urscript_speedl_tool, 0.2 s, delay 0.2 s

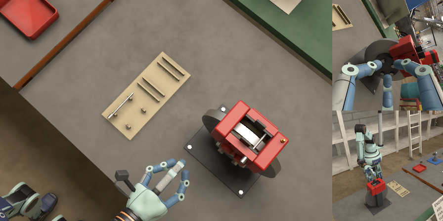R 29 860 72, 64 29 71, 74 -48 -47, 27, tips 0 -21 146, 19 11 147, -19 11 147. Base. Camera 1837, 0 97 24, 100 0 0

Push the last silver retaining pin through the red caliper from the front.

speedl(in_tool([0.022, -0.272, 0.000, 0.06, -0.14, 0.01]), a=5)
rq_move(206)
set_thumb([0.000, 0.000, 0.000])
set_index([0.000, 0.000, 0.000])
set_middle([0.000, 0.000, 0.000])
set_base([0.000, 0.000, 0.00])
